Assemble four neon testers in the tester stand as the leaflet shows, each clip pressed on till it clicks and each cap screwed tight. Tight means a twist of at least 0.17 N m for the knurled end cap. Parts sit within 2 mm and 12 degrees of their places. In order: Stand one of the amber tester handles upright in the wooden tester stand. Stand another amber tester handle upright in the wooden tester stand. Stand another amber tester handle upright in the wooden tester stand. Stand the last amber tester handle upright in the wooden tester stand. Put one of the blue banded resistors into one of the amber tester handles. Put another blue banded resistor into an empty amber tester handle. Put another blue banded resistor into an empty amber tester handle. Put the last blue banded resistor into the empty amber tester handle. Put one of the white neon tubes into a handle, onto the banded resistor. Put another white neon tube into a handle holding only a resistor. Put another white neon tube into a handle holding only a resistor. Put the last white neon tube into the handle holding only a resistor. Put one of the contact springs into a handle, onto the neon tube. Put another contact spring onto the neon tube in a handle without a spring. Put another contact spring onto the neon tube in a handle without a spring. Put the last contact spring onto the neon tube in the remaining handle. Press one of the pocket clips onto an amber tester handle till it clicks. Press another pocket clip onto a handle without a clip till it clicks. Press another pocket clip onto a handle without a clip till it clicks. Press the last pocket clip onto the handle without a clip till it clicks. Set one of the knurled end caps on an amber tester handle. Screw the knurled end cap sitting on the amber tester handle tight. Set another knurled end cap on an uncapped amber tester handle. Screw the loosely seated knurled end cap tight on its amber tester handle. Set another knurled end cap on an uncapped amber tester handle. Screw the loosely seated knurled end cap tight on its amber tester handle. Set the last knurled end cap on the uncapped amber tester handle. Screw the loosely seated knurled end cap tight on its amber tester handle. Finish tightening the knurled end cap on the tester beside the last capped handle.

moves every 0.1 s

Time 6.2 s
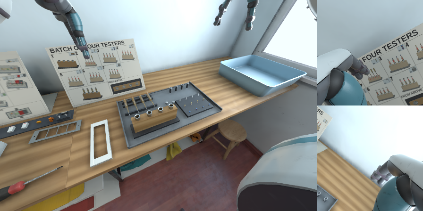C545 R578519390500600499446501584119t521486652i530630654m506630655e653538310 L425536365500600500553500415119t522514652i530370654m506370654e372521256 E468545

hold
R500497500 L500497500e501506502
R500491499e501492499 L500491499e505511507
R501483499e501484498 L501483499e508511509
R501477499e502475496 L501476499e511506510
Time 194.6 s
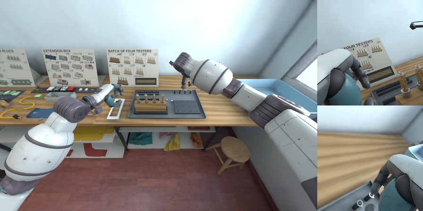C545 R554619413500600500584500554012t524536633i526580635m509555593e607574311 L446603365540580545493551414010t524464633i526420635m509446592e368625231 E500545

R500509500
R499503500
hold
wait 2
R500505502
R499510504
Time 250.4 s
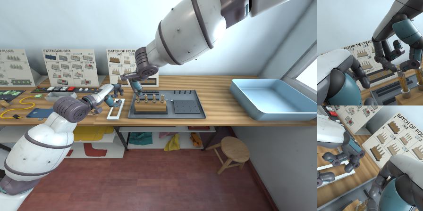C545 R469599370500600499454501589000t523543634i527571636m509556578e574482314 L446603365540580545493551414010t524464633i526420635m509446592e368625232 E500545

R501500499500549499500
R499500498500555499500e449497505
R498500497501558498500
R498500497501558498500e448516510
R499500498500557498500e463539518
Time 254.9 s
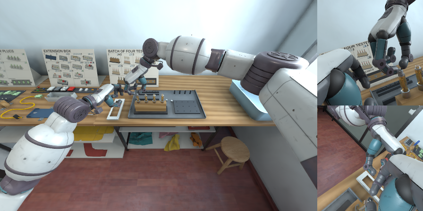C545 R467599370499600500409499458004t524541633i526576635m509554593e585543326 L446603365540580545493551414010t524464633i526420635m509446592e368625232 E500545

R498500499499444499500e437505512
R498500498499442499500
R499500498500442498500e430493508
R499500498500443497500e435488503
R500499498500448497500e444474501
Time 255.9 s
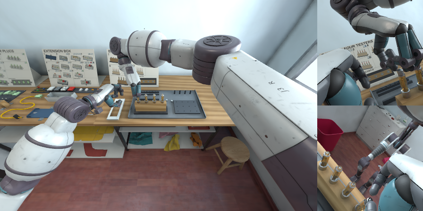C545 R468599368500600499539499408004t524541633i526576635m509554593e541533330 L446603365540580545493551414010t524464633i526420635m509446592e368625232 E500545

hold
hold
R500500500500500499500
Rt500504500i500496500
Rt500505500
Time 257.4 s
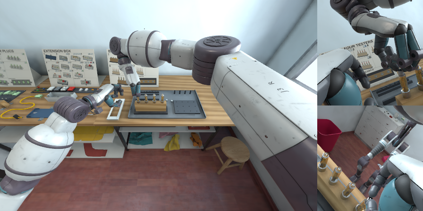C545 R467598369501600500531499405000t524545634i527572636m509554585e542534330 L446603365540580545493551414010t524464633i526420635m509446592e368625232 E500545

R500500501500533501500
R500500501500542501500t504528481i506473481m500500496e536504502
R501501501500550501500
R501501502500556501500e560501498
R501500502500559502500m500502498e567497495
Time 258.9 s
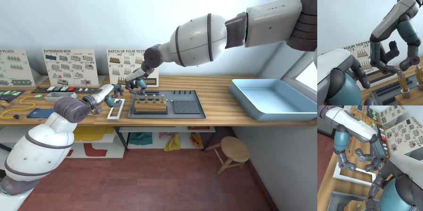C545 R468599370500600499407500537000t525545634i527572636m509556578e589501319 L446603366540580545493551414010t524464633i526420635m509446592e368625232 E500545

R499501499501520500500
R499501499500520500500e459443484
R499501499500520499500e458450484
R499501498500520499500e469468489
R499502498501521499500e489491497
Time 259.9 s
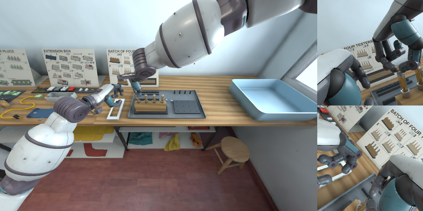C545 R469599370499600500462500592000t524545634i527572636m509556578e577488317 L446603366540580545493551414010t524464633i526420635m509446592e368625232 E500545

R500504500500532499500
R499504500500527499500e481510508
R499504499501522499500e484515509
R500505499501520498500e487517509
R501505500500519498500e483511507
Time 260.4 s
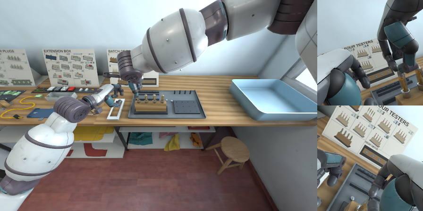C545 R469599369499600500507500600000t521545634i527572636m509556578e572496322 L446603366540580545493551414010t524464633i526420635m509446592e368625232 E500545

R500505500500519499500e480506505
R500505499500519499500e479501503
R500506499500519499500
R500506500499519499500
R500506500499516499500
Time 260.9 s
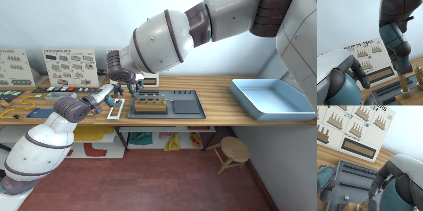C545 R469599369499600501535500594000t521545634i528572636m509556578e563498323 L446603366540580545493551414010t524464633i526420635m509446592e368625232 E500545

R500506500499511498500
R500506499500508498500
R500506499500507499500
R500506499500507499500
R501506500499506499500t511528481e491502501
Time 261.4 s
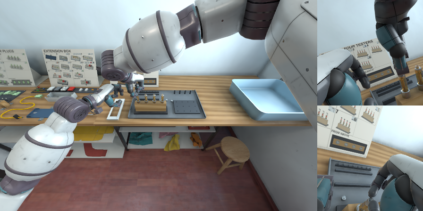C545 R469599369500600501551499586000t519545634i528572636m509556578e558499324 L446603366540580545493551414010t524464633i526420635m509446592e368625232 E500545

R501506500499509499500e489502501
R501506499499514500500e486504502
R500506499500515500500
R500501501500497500500
hold
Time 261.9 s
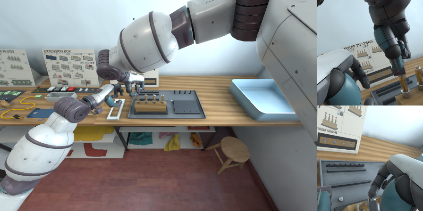C545 R469599369500600500563500578000t519545634i528572636m509556578e555499324 L446604366540580545493551414010t524464633i526420635m509446592e368625232 E500545

R501501501
hold
hold
Rt509523486i503479487
R500500501t503508496i501492496
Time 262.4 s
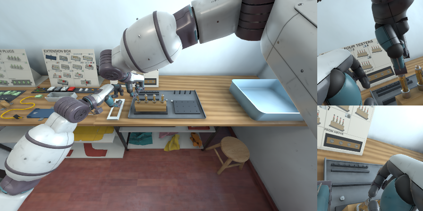C545 R469599369500600500558500581000t520545634i528572636m509556578e557499324 L446603366540580545493551414010t524464633i526420635m509446592e368625232 E500545

Rt500499500i499500500
R500499501i499501500
R500499500t500499500i500502500
Rt500498500i500502500
Rt502496500i500503500m500499505
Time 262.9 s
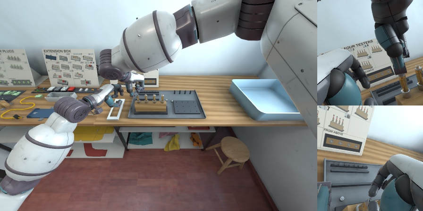C545 R469599369500600500559500581001t520544634i528573636m509556578e557499324 L446603366540580545493551414010t524464633i526420635m509446592e368625231 E500545

R500499500t503494499i499506499m500499507
Rt503493499i498508499m500500507
R500497500i499505500m500500507
R500491501t501497500i499502500m500500506
R499485502500499500500t501499500m500499505
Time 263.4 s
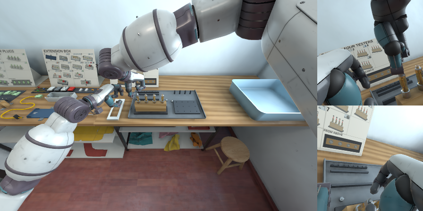C545 R469597369500600500559500581012t523536633i526581635m509555589e557498323 L446603366540580545493551414010t524464633i526420635m509446592e368625231 E500545

R499485505500491500500m500499503e508491496
R499490508500481500500e516492496
R500495510500469500500m500500501e530496496
R500496511500460500500e539500496
R501498512500455500500e547504495
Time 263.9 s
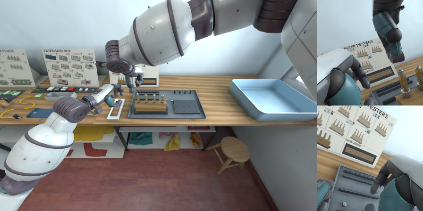C545 R468593373501600500531500595012t524535633i526581635m509554593e567495322 L446603365540580545493551414010t524464633i526420635m509446592e368625231 E500545

R500498513500453501500e547509495
R500500513500453501500e544514496
R500501513500455501500e536510495
R500502511500460502500e526508496
R500504509500465502500e519513499
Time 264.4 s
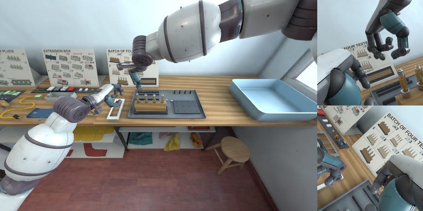C545 R468592379502600500454501589012t524535633i526581635m509554593e584499319 L446603365540580545493551414010t524464633i526420635m509446592e368625231 E500545

R499506507500468502500e517521502
R500520509499472501500
R500537513499475501500
R500552512499478501500e503556512
R500556509500481501500e500556510
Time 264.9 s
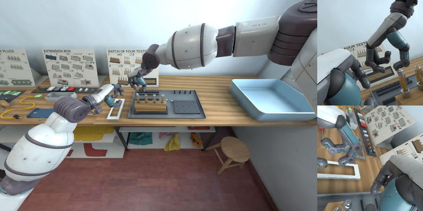C545 R467602384501600500417501555012t524535633i526581635m509554593e588517323 L446603366540580545493551414010t524464633i526420635m509446592e368625232 E500545

R499550504500488501500e497543507
R500541502500495501500e495530505
R500528500
R500518500
R500509499500500500500
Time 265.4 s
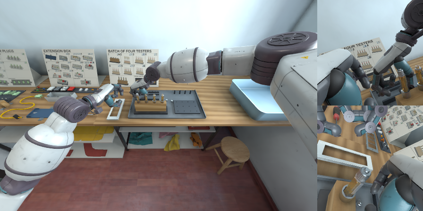C545 R467624385500600499409500542012t524535633i526581635m509554593e587531325 L446603365540580545493551414010t524464633i526420635m509446592e368625232 E500545

R500504500
hold
hold
hold
R497506499
R494513498
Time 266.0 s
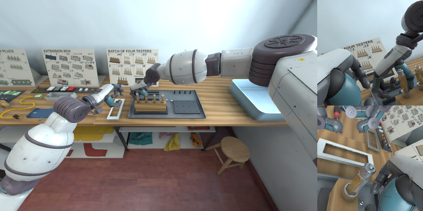C545 R467626385500600499409500542012t524535633i526581635m509554593e586532326 L446603365540580545493551414010t524464633i526420635m509446592e368625232 E500545

R494518498
R495517499
R498514499e497507501
R500511500e497503501
R501506500
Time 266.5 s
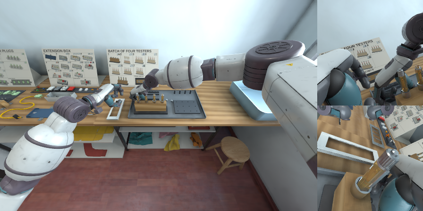C545 R465633384500600499409500542012t524535633i526581635m509554593e584536326 L446603365540580545493551414010t524464633i526420635m509446592e368625232 E500545

hold
hold
hold
Rt500503500i500496500
R500500500500499500500t500505500i501495500
Ri501495500
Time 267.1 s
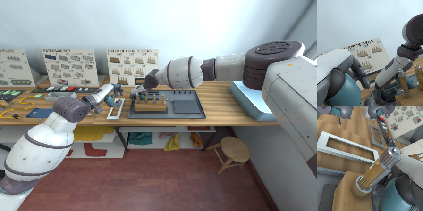C545 R465633384500600499409500542006t524539633i526577635m509554593e583536326 L446603365540580545493551414010t524464633i526420635m509446592e368625232 E500545

Ri501495500
Ri500495500
Rt500502500i500495500
Rt500503500i500495500
Rt500504500i501495500
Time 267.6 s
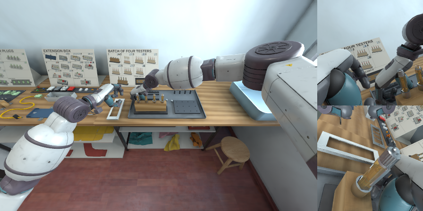C545 R465633384500600499409500542000t524542633i527570636m509554593e584536326 L446603365540580545493551414010t524464633i526420635m509446592e368625232 E500545

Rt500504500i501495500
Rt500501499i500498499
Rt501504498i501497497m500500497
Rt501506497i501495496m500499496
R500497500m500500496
